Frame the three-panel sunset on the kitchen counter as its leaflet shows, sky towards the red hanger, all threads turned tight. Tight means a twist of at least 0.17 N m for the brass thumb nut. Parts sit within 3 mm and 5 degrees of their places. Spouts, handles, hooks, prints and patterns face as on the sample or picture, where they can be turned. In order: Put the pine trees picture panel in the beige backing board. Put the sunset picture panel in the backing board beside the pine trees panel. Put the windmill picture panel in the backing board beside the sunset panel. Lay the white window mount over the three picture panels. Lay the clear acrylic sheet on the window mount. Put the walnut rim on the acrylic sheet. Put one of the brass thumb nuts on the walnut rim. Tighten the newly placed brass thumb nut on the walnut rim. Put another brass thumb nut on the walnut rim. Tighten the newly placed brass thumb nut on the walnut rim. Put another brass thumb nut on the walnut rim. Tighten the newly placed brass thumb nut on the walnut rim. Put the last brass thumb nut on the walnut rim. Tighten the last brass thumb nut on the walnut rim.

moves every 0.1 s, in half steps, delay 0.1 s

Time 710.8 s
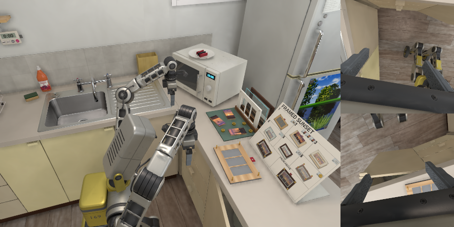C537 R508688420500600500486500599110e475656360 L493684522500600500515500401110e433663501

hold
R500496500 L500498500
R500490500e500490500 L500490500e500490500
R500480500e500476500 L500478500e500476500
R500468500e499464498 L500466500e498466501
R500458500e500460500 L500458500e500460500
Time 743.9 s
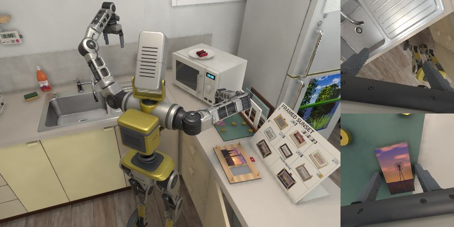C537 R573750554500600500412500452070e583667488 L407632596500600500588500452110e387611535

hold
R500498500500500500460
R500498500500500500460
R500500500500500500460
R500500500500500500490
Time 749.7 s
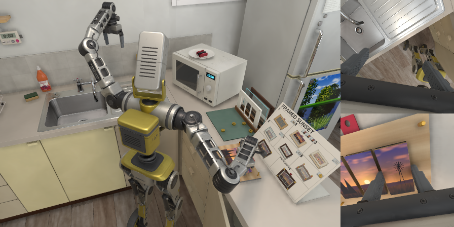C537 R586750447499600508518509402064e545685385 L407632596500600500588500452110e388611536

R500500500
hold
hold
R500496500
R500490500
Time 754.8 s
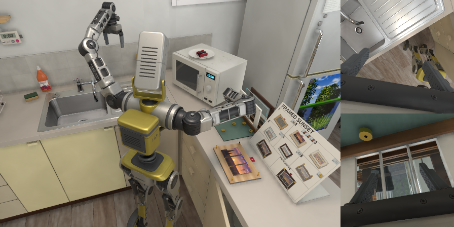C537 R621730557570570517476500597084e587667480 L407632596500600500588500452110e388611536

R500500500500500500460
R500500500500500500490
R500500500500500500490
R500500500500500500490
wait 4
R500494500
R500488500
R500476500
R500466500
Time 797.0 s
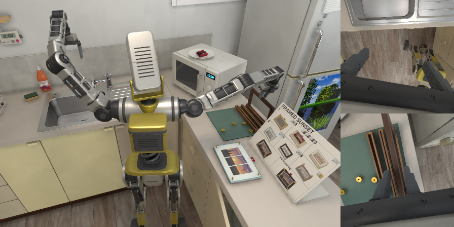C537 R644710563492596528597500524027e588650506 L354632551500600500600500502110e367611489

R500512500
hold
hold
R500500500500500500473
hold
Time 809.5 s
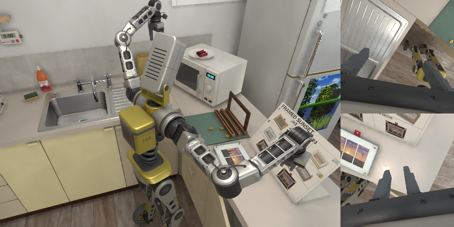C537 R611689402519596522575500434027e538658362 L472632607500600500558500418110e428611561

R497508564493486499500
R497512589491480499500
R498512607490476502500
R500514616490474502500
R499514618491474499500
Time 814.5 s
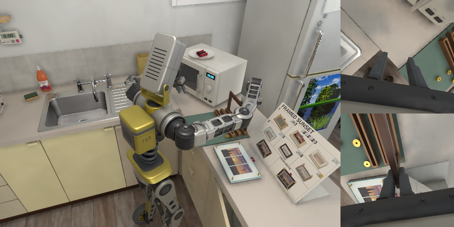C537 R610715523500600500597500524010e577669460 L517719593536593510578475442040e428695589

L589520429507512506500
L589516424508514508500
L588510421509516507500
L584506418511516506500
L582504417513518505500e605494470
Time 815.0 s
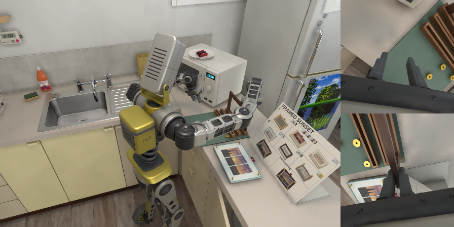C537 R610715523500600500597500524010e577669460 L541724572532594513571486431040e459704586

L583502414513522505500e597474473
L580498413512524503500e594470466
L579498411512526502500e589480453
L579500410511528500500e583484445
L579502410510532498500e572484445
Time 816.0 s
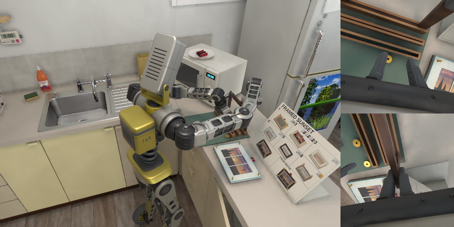C537 R610715523500600500597500524010e577669460 L582727527540591513530501404040e502696560

L547532493498510496500
L539534505
L533530510
L526524510
L520518507
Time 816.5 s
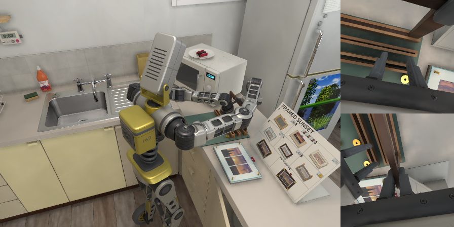C537 R610715523500600500597500524010e577669460 L594735527542590510524500403040e506697553

L512512503
L505506502
hold
hold
hold
L504504500
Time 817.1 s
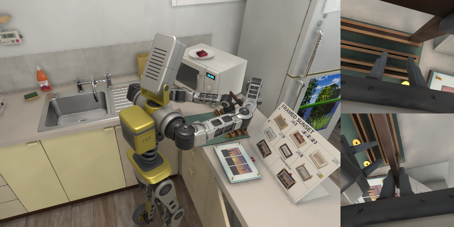C537 R610715523500600500597500524010e577669460 L596737528542590510524500403040e507697551

L510512502
L514520503
L515526504
L512522503
L507518501
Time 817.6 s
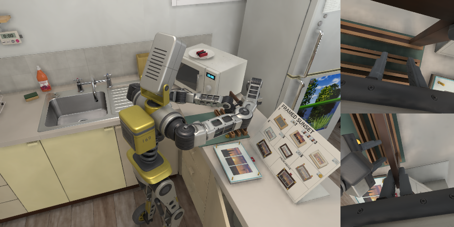C537 R610715523500600500597500524010e577669460 L599741528542590510524500403040e508697548

L503512501
L500508500
hold
hold
R500498500 L500504500
hold
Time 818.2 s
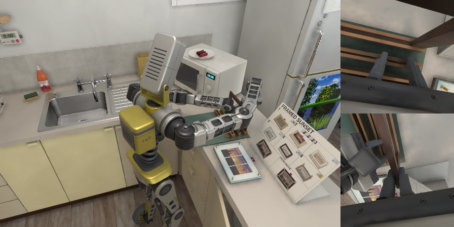C537 R610715523500600500597500524010e577669460 L600744528542590510524500403040e509698547

R500494500 L500506500
R500492500 L500510500500500500500
R500490500 L500512500
R500486500 L501514502
R500484500 L503516501
R500482500 L503520501
R500478500 L503522501
R498476501 L501524502
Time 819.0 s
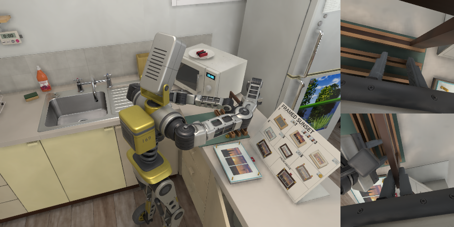C537 R610715523500600500597500524010e577669460 L600744528543590511524500403040e509698547

L502526504
R497474503
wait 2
R497472503 L502528504
hold
R497470503 L502530504
R496466502 L500532504
L500534504
R495462504 L500536504
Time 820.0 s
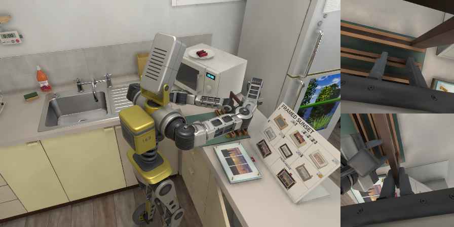C537 R611715523500600500597500523010e577669460 L600744528543590511523500403040e509698546

R495460504 L501538506
L501540506
R495458504 L501542506
R493456505500498500500 L501544506
R493452505 L501546506
hold
R492452506 L499550507
R492450506
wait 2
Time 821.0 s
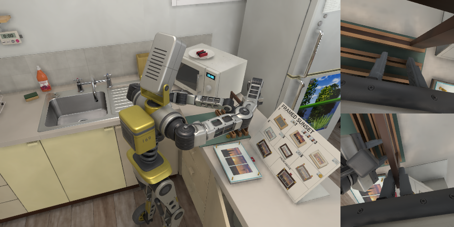C537 R611715522500600500597500523010e577669460 L601744528544589511523500403040e509698546

L499552509
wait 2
R490452507
R488452507
R485452506
R483452505
R485452506
R489454509
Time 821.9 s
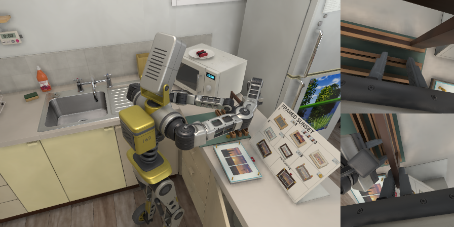C537 R611715522501600500597499523010e577669459 L601743527543589510523500403040e509698546

R494454511
R498452512
hold
hold
R489450505
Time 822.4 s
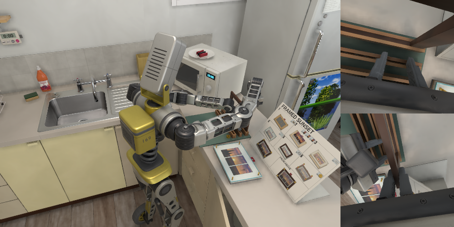C537 R612715522500600499597500524010e576669460 L601744528544589511523500403040e509698546

R484450503
R483452505
R486454508
R491454510
R497454512
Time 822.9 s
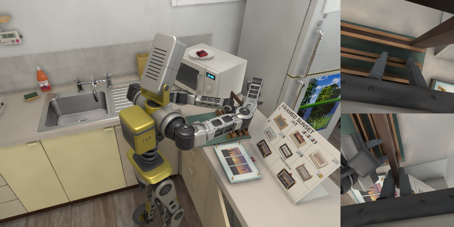C537 R611715522501600499597499523010e577669459 L601743527544589510523500403040e509698546

R497452512
R497452512
R492450512
R488450514
R486450513
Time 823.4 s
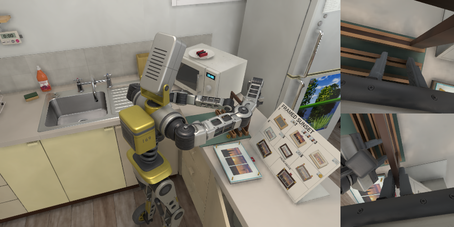C537 R612715523500600499597500524010e576669461 L602744528544589511524500403040e509698546

R485450511
R487452506
R488452503
hold
hold
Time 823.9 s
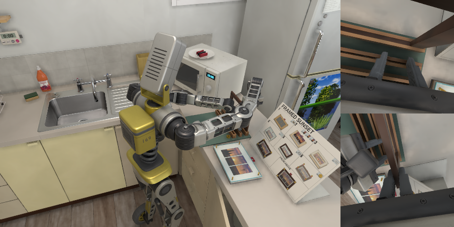C537 R612715522501600499597500523010e576669460 L601743528544589511523500403040e509698546

R489452509
R488452514
R487452516
hold
R486452513
R487452510
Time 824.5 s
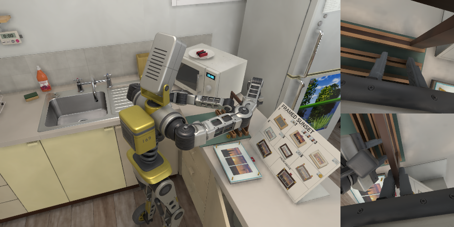C537 R612715522501600499597500523010e576669461 L601744528544589511523500403040e509698546

R488452507
hold
R488454507
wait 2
R486452508
R483452507
R481454506
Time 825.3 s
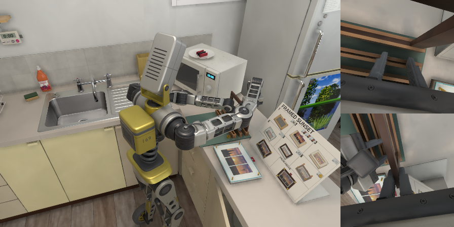C537 R612715522501600499597500523010e576669460 L601743527544589511523500403040e509698546

R479454507
R482454510
R488456512
R495456513
R500454515
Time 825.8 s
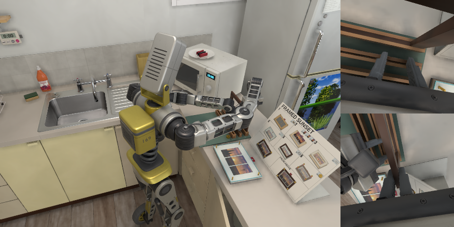C537 R611715521501600499597499523010e577669459 L601743527544589510523500403040e509698546

hold
R492450508
R485450504
R479452502
hold
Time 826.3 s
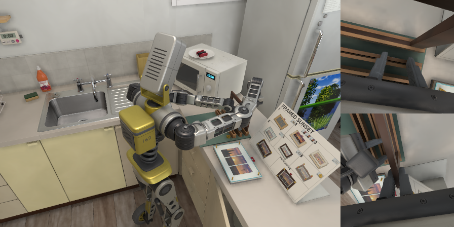C537 R612715522501600499597500523010e576669460 L601743527544589511523500403040e509698546

R487454510
R493456514
R499454513
hold
R492452508 L495550509
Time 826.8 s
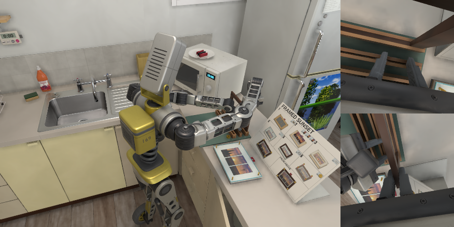C537 R612715522500600498597500523010e576669461 L601744528544589511523500403040e509698546

R485450506
R480452504
hold
hold
R492456512
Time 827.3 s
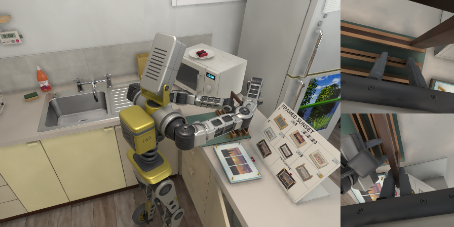C537 R611715521501600499597499523010e577669459 L601743527544589510523500403040e509698546

R497456514
R497454512
hold
R487452506
R480452504
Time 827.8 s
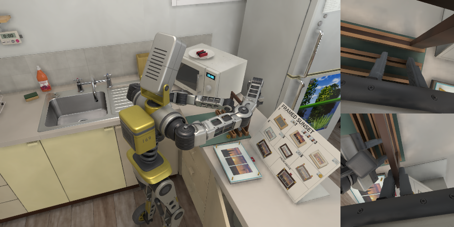C537 R612715522500600498597500523010e576669461 L602744528544589511523500403040e509698546

hold
hold
R490456513
R497456512
R497454512
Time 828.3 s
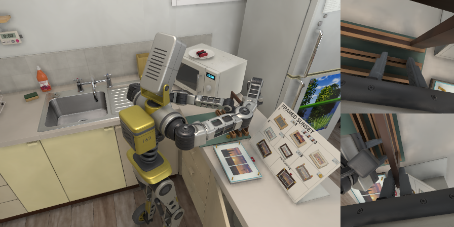C537 R611715522501600498597500523010e576669460 L601744527544589510523500403040e509698546

R496452511
R488452507
R480452504
hold
R482454508
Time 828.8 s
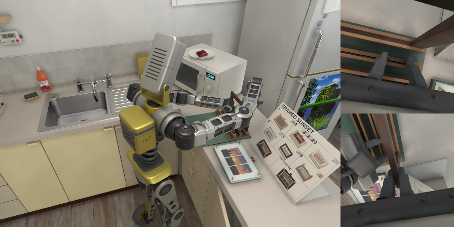C537 R611715522501600499597499523010e577669460 L601743527544589510523500403040e509698546

R490456511
R495456513
R499454513
hold
R490452507
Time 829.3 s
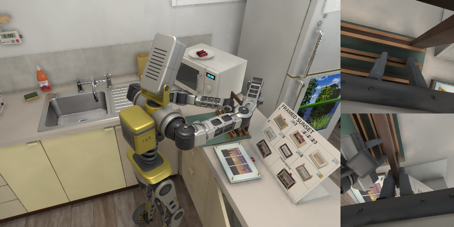C537 R612715522500600498597500523010e576669461 L602744528544589511523500403040e509698546

R482452503
R480452504
R482454508
R488456512
R495456513
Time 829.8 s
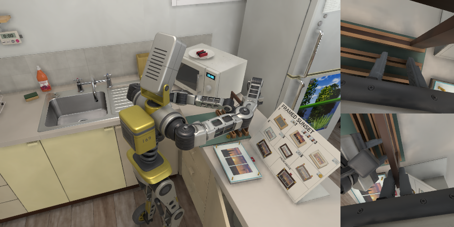C537 R611714521501600499597499523010e577669459 L601743527544589510522500403040e509698546

R499456513
R501454513
R495452509
R492452506
R487452506
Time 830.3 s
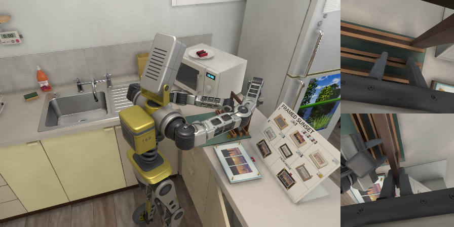C537 R612715523500600498597500524010e576669461 L602744528544589511523500403040e509698546

R487452506
hold
hold
R489454509
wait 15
R489452509
hold
hold
hold
hold
hold
hold
hold
hold
hold
hold
hold
hold
hold
hold
R489452509
hold
hold
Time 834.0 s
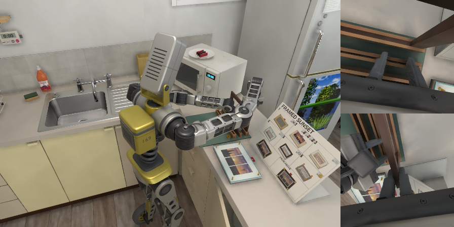C537 R612714522501600499597500523010e576668460 L601743527544589511523500403040e509698546

hold
hold
hold
hold
hold
hold
hold
hold
R489452509
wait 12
R489450509
hold
hold
hold
hold
R489452509
hold
L494554511
hold
hold
hold
hold
R488452512
L493556509
hold
R488450512
hold
hold
hold
R486450513 L491556510
hold
hold
hold
hold
hold
R486450513503498501500 L491558510
hold
R485450515
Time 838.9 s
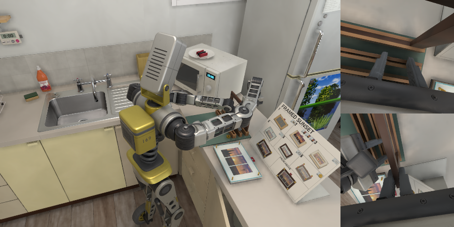C537 R612714522501600498597500523010e576668461 L601743527545589511523500403040e509698546

L491558508
hold
L491558508
hold
R485448515
L491558508
hold
hold
L490560507
R485448515
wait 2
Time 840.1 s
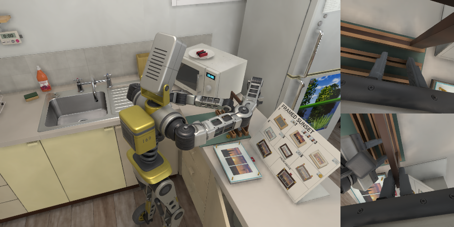C537 R611714522501600498597500523010e576668461 L601744527545588511523500403040e508699547

hold
hold
R483446516 L488560507
hold
R498500501500500500500 L498500501500500500500
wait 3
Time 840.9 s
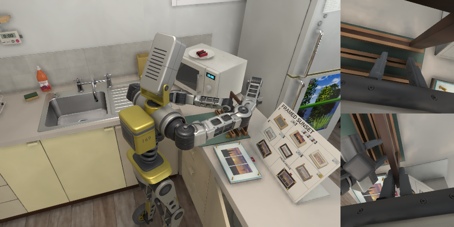C537 R611715523500600498597500523010e576669461 L601743528546588511523500403040e508699547

hold
R502498499500500500517 L497494499
L495488498
L490478498
R498500501 L483472496
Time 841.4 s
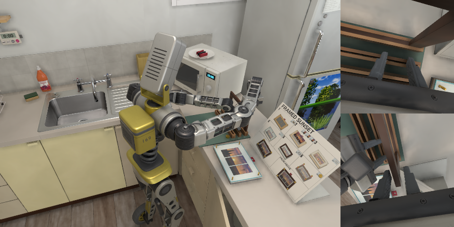C537 R611714522500600498597500523027e576668461 L600742527545588511523500403040e508699547

R500490500 L473472494
R500476500502500499500 L464476492499500503500
R498462501 L456484489498498505500
R498454501502498499500 L454488485
R499458503503498501500 L464492487499500503500
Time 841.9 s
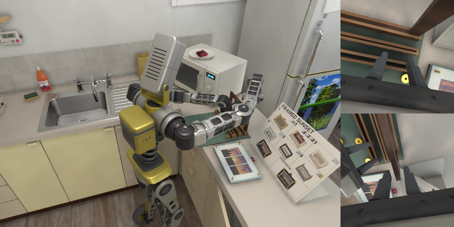C537 R611708523501600499597499523027e576666461 L591736525544589510524500403040e505700553

R500470500 L476496495499500503500
R502484499 L490500498
hold
hold
L500500500
B500500501
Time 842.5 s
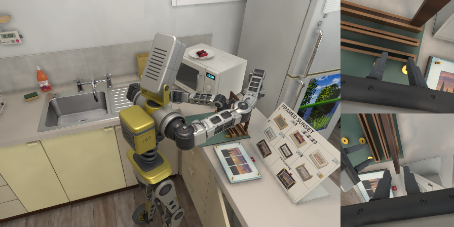C537 R611702523500600500597500524027e575662462 L587735524543590510524499403040e503701555

B500500511
B500500528
R497500503 L499500503 B500500542
L497500503 B500500546
R499500503 B500500537
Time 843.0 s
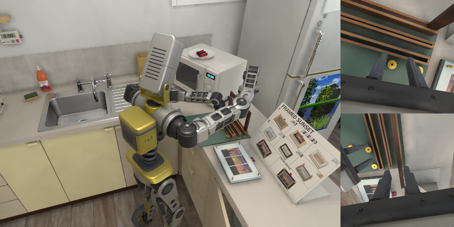C537 R605702536500600500595500533027e575662470 L581735535542590514533499405040e497701558

B500500519
R503500497
L503500497
hold
hold
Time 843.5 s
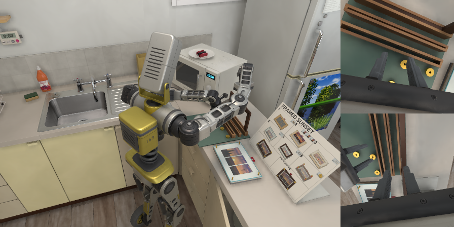C537 R602702542500600500593500537027e575662477 L577735540541590516537499407040e490701560

hold
hold
R501502506505502502500
R503502512511506504500
R505504522518510505500
R506506530523512508500
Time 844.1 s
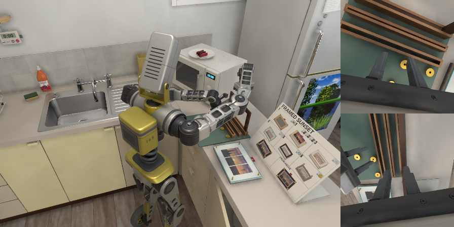C537 R602703544499600504593500535027e575663477 L577735540541590516537499407040e490701560

R505508533526514510500
R506508530526514510500
R506514524520510507500
R503522516514506503500
R499532509
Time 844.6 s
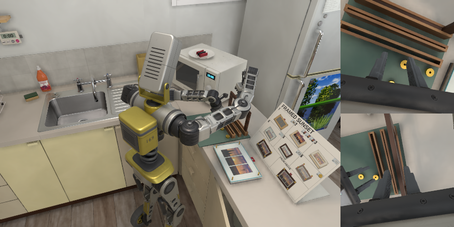C537 R604705551493596525597500524027e578667474 L577735540541590516537499407040e490701560

R501536502
R500538500
R502536499
R502528499
R500518500
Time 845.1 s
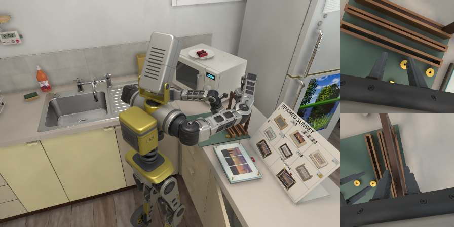C537 R604714553493596528597500523027e579672472 L577735540541590516537499407040e490701560

R500508500
hold
R500500500501500502474
hold
hold
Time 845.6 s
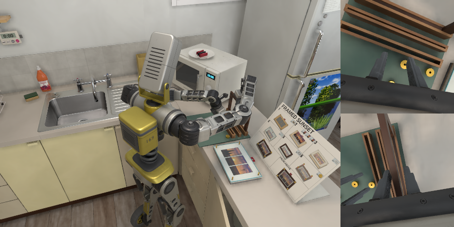C537 R604717553493596529597500523018e579674471 L577735540541590516537499407040e490701560

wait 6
R497500499
R492500497
R484500494
R477500492
R471500493
